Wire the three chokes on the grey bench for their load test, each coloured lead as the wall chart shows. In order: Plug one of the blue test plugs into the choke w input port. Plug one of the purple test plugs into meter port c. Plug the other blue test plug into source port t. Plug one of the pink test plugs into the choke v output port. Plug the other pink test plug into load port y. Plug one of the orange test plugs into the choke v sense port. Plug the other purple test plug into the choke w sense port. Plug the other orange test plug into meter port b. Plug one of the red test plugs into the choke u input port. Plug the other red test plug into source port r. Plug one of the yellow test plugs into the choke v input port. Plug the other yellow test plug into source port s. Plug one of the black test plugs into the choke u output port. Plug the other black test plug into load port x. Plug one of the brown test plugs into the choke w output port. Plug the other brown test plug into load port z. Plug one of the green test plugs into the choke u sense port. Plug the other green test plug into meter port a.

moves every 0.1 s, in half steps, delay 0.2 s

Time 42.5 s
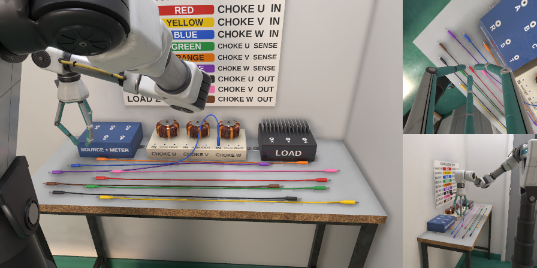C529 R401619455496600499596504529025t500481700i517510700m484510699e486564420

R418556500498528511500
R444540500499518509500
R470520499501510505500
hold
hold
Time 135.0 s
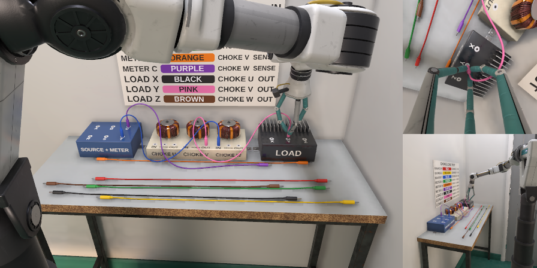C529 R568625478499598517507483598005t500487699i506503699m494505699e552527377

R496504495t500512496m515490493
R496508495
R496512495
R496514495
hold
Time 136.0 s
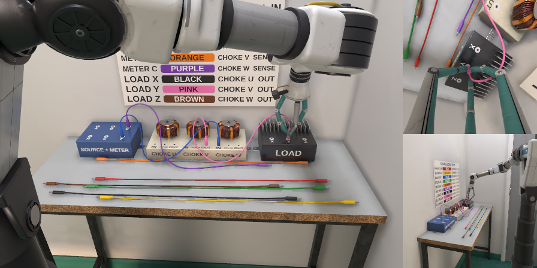C529 R568626478499598517507483598005t500488698i505504699m495506698e552528377

R497496498t500497501i507504501m492502501
Rt500498501i508504501m492502501
R498494496t500498501
R498486496496500500500i502501500m498500500
R498480496489500498500t500501500i499500500m500499500
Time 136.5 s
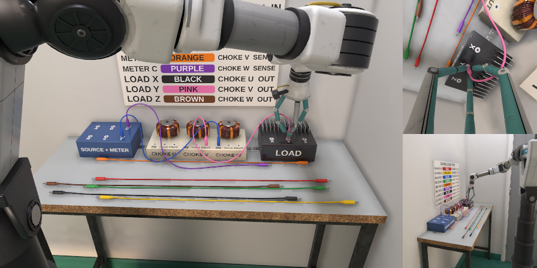C529 R568626478499599517507483598017t500485699i513508699m487508699e552528377

R497474498485500498500t500501500m501500500
R497474498483502497500
hold
R498488496494500499500
hold
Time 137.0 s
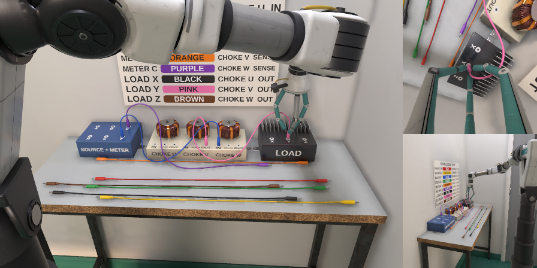C529 R568623477500600509507491599017t500485700i513508699m487508699e551530381

hold
hold
Rt500508500i493495500m507496500
hold
Rm506496500
Rm503498500
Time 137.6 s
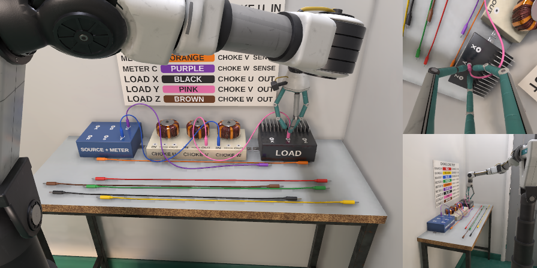C529 R568622477500600507507493600009t500490700i509505700m491506699e550530382

Rt500503499i496498499m505497499
Rt500505498i494498499m506496499
Rt500506497i493497498m508495498
Rt500507497i491497497m509494497
Rt500508497i490497496m510494496
Ri489496496m511493495
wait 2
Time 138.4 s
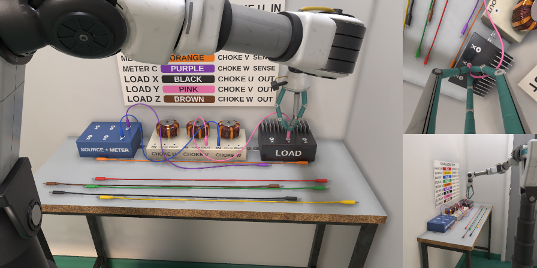C529 R568622477500600507507493600002t500493699i507504700m493504700e550530382

hold
hold
R498498496
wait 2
R498506496
R496514495
R497520493
R495526492t500500501i499499499m501499499
R496528495i498498499m502497499
R496528495i497497498m504496498
R498522496t500501501i495496498m506495498
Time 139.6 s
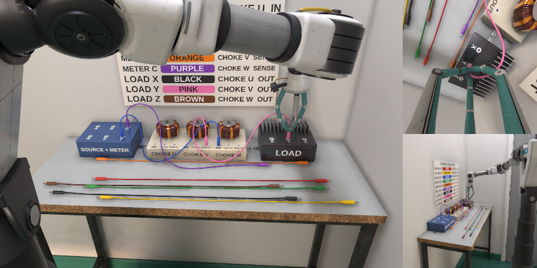C529 R568623477501600507507492599003t500493699i507504700m493505700e550531382

Rt500502501i494495498m507494498
Ri493494499m509492499
hold
hold
R496512495t500502497i500501499m500500499
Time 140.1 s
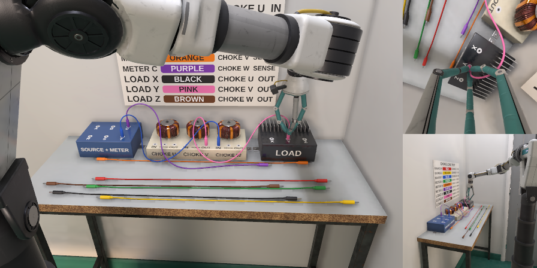C529 R568625477501600508507492599004t500491702i507504700m493504700e549532383

R496506495t500496497i505504499m495504499
R496502495t500489497i511508499m489507498
R496492495t500487499i512507500m488507500
R499470495t500494500i507504500m493504500
R499452490t500500501i501500501m499500501
R497438477503500499500i498499501m502498501
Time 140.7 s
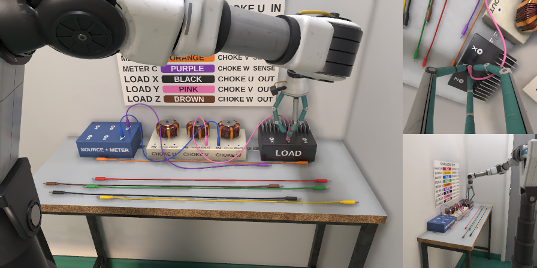C529 R568626477500600507507493600026t500481698i516510699m483510699e549532382

R500434461504500500500
R513446443507498500500i499499500
R529470431512498500500
R548506431512496500500
R560538438513496501500
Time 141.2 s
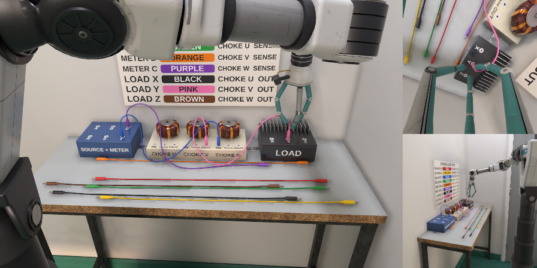C529 R569614471501600509507491599026t500481699i517510700m483509700e555520374

R559568456513496501500
R551584472512498500500
R535586488510498499500
R520576498509498501500
R509550501
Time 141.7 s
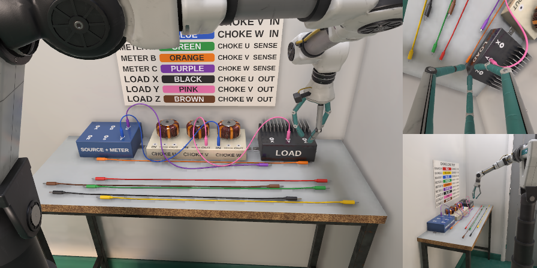C529 R581626460500598519504481598026t500481699i517510700m483509700e557511368

hold
R499504497501500498500
R498496496
hold
Rt500506500i495497500m506497500
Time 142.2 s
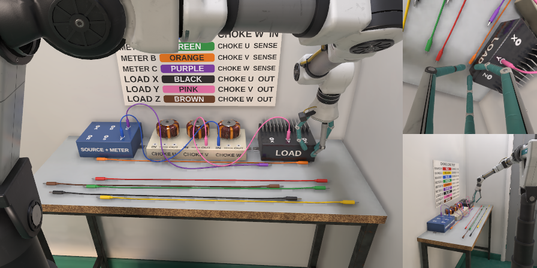C529 R584634461500598522503478597026t500481699i517510700m483509700e557515369

hold
hold
Ri498499500
hold
hold
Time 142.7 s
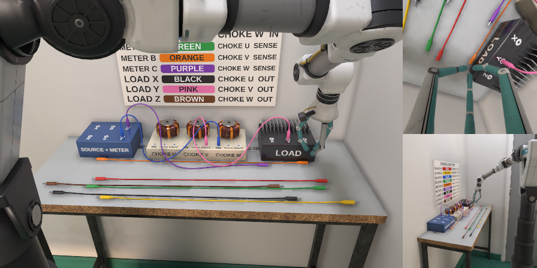C529 R584634461500598522503478597014t500487699i512507700m489506700e557515369

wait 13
R487518499513504498500
R477540503525506496500
R472558504529506499500
R475558506526504499500
R483548506
R489532503
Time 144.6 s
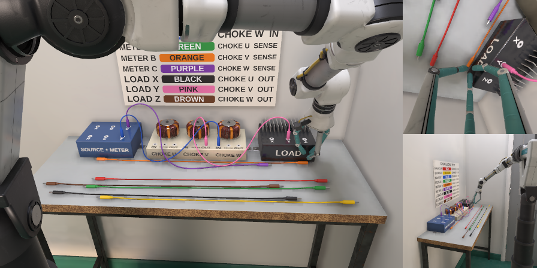C529 R581641463502594534506466594013t500487699i511506700m489506700e557516367

R495514492500498500500
R495504481494492499500m499502499
R495502462485484498500i500501499m499502499
R494502448478476498500m498499499
R494496440475472499500i501498499m500499500
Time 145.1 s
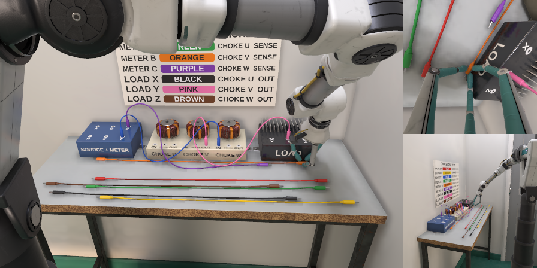C529 R579647462502593537504463593015t500487699i511508700m489508699e557518367

R492494439472472500500i501496500m500499501
R493494449478478498500t500500501i501494501
R495494465484484500500i500495501
R497496477t500501500
R497496489496496500500i499497500
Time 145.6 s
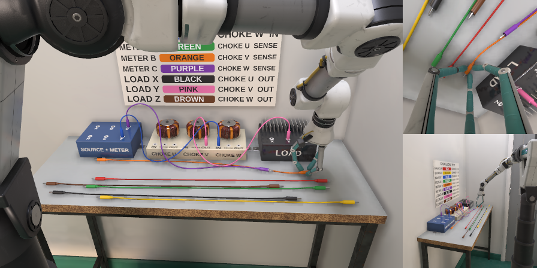C529 R578647451497598521487479597015t500486700i512506699m488507700e557516367

Rt500502499i498499500
Rt500503498i498500499
Ri498501498
Ri498501498
Rt500499500i499501498
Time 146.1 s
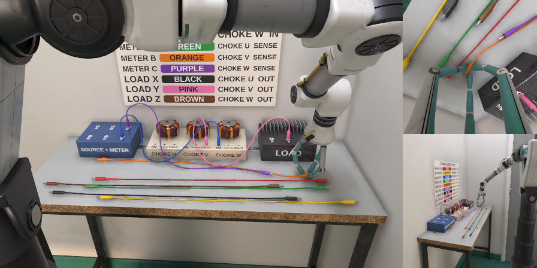C529 R578647448497598517483483597013t500488699i511506700m488507700e557515367

R497484498500498500500t500498501i501501499
R497472498498492499500t500497502i502500501
R496466500497484498500t500499501
R494472499497480498500i501499501
R496482500
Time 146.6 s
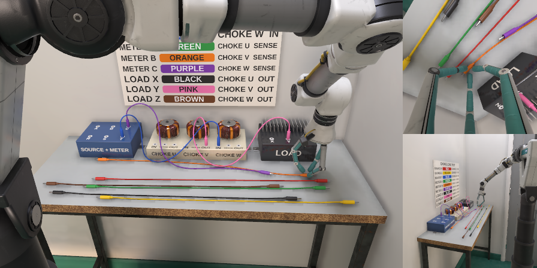C529 R578645448497599516480483597015t500486700i511508699m488507700e557513367

hold
hold
hold
R497494498498492499500
R494492499497482498500
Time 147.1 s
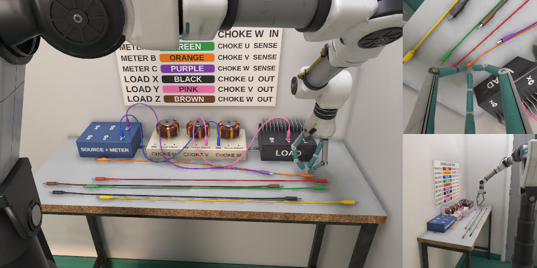C529 R578642448496599515473485595015t500486700i512507699m488507700e557513367

R493490500497476498500
R493488500495474497500
R493488500495468497500
R493488500493462496500
R493488500493458496500
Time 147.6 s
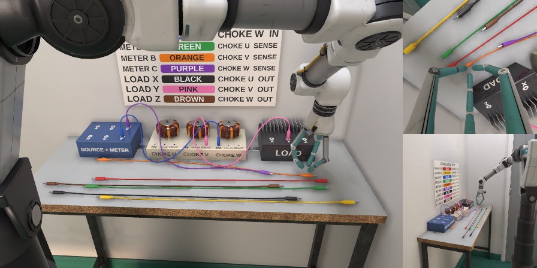C529 R577641448495599511459488591015t500486700i512507699m488507700e557514368

R492488502491456495500
R490488501492456493500
R490488501494456494500
R488488500495456492500
R488488500495454492500
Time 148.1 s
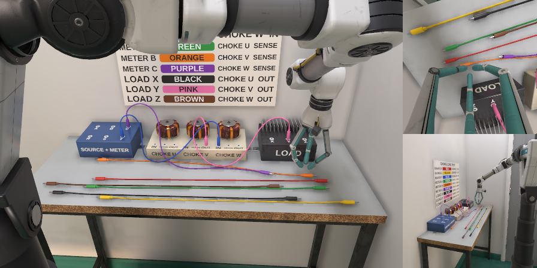C529 R576639448496600504432494573015t500486700i512507699m488507700e557517369

R490488501495454492500
R491488499495456492500
R490488501496456491500
R489486498496456491500
R489486498498456492500
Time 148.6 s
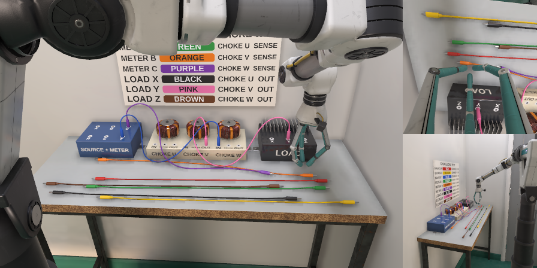C529 R574638449501600500411501546015t500486700i512507699m488507700e556518370

R489488498498456492500
R489488498499456490500
R489490498499456490500
R489488498499456490500
R489490498500458493500
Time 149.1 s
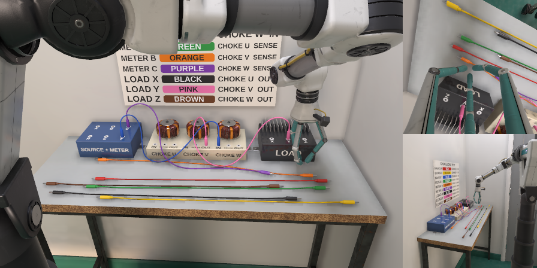C529 R573635449509600500401508511015t500486700i512507699m488507700e557516369

R491490499500462493500
R492490498500470493500
R495492497500480496500
hold
hold
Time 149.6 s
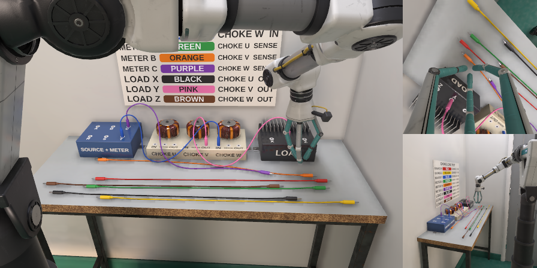C529 R572634450513599502402514485015t500486700i512507699m488507700e557514368

hold
Rt500488500i501501501m499501500
hold
Rt500488500i501501500
Rt500494500
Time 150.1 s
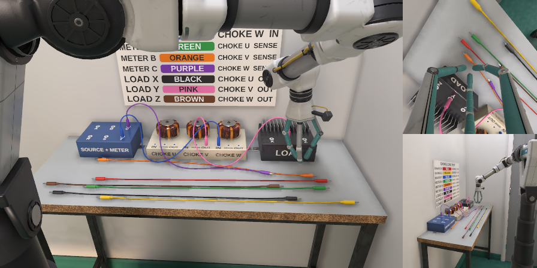C529 R572634449514599502402514483020t500480700i513507700m488507700e557513368

hold
hold
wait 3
R503508495501510503500
R511520493500520504500
R519532488499530509500
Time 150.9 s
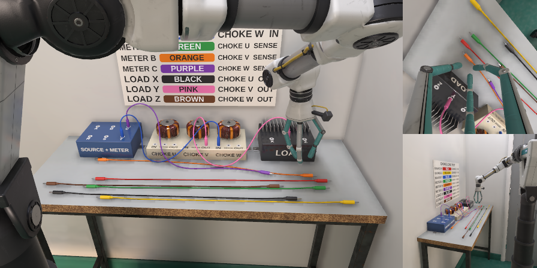C529 R572634449513599502402513484027t500471700i513508699m487508700e557514368

R523538488499534509500
R523540488499532509500
R518542490500528507500
R511536493500518504500
R504532493
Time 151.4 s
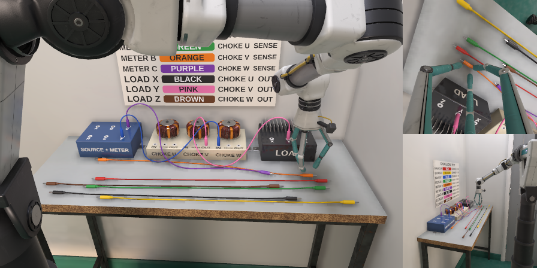C529 R576642448507600500400507505027t500471700i513508699m487508700e556519369

R500522496
R498514496
hold
Rt500501500
hold
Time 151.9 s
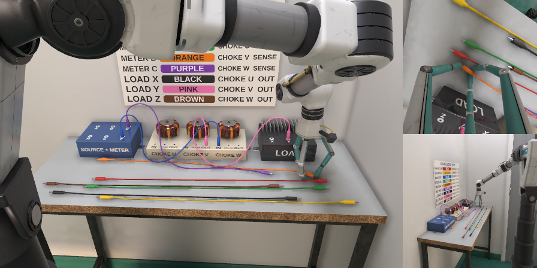C529 R577648447506600499401506511027t500471700i513508699m487508700e555525371

Rt500501499
Rt500501499
Ri496498500m504498500
Rt500502500m505497500
Rt500501501i497498500m508495499
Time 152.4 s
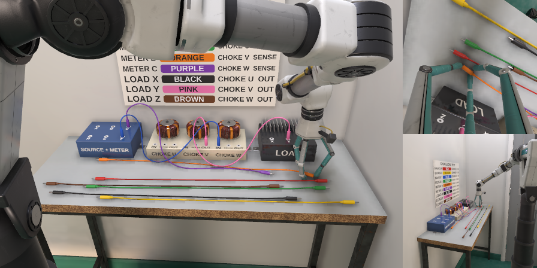C529 R577648447506600499401506511026t500471699i512508699m488507700e555525371

Rt500501502m507495499
Ri499499500
Rm504496498
Ri496499499m502498497
Rt500502499i494498499m500500497
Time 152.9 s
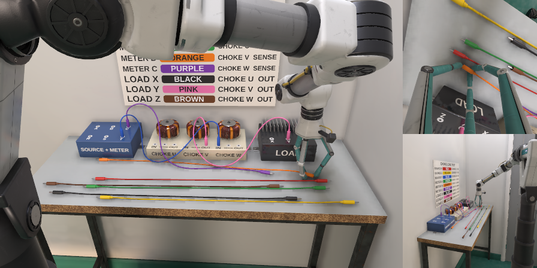C529 R577648447506600499401506511021t500471701i511506700m493504700e555525371

Rt500502498i493498498m498501498
Rt500503497i493498498m496503500
Ri495499498m496504501
Rt500499501i503500501m501500502
Rt500497503i509501502
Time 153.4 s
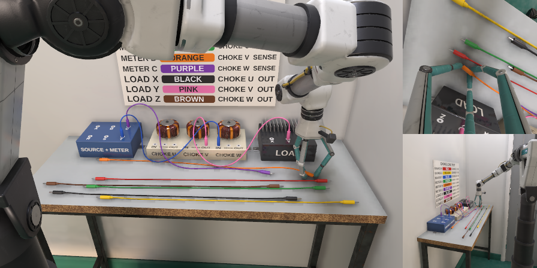C529 R577648447506600499401506511019t500473698i505505698m488507698e555525371

Rt500497504i507501502m503498501
Rt500497503i501501500m504497500
R498498496500500496500t500499501
R495498497498500487500t500500499i497501499m504498499
R492498498499500478500t500502497m502499499
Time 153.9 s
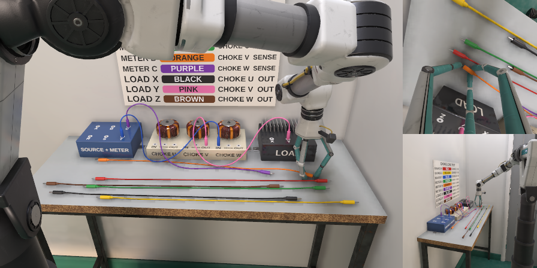C529 R577648447507600499401507511023t500469702i511505700m491505700e555525371

R489498498498500473500t500500496i496500498m501500498
R489496498499500471500t500502498i495500499m500502498
R488496500497500470500t500501500i495499499m499503498
R490496501497500470500i496499500m500504499
R488496500497500470500t500500501i498498500m501503501
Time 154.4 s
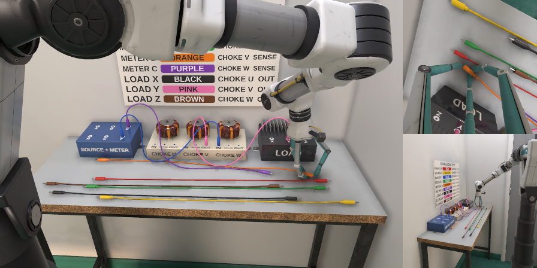C529 R577648447525597497404525510021t500471698i508506699m490506698e554527371

R489496498498500468500i501498501m502501503
R489496498500500469500i503500501m501498502
R492498498499500471500m501496501
R491500499497500470500m500494500
R491500499497500470500m500498499
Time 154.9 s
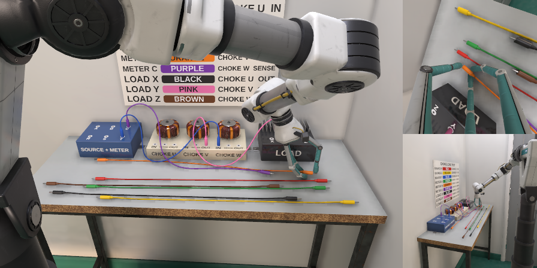C529 R576647447544590495411544510020t500471699i508504700m491507700e553532372

R489498498498500468500m500501499
R489498498497500470500
R489500498497500470500
R491500499497500470500
R492500498498500468500
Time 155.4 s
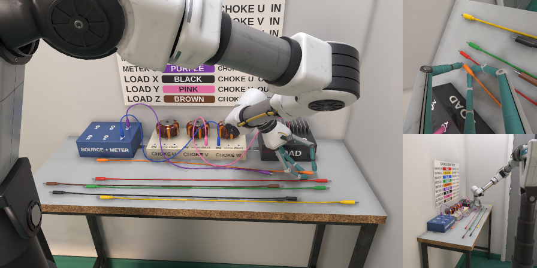C529 R576647447563578493423563508020t500471699i509505700m491505700e549542375

R492500498498500473500
R495500497499500483500
hold
hold
hold
